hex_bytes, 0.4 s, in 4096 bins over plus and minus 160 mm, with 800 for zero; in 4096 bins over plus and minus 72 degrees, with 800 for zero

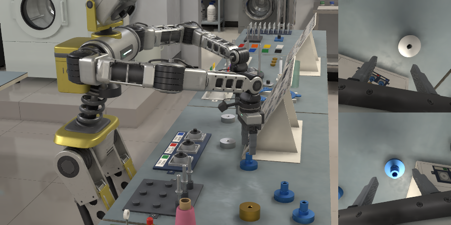R 238 671 1621, 0 100 0, -14 0 99, 76. L 255 680 2034, 0 100 0, 7 0 100, 76. Base. Camera 1567, -1 32 95, 100 2 0

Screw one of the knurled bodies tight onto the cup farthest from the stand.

7ED7F39F78008008004DF8008008008008008004FD800800800
